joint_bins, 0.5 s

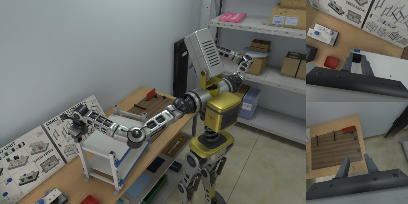R joints 103 70 -82 110 -90 76 21, 492 -282 1183, 51 21 -83, 36 -93 -1, 44. L joints 118 102 -93 70 -103 91 -4, 286 722 1116, 30 17 -94, 50 -87 0, 25. Torso joints 484. Base. Camera -703 878 1943, 70 -46 -55, -56 -82 -3

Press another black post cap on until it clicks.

99 114 111 137 77 107 190 103 130 128 147 137 123 150 130 92 128 128 128 128
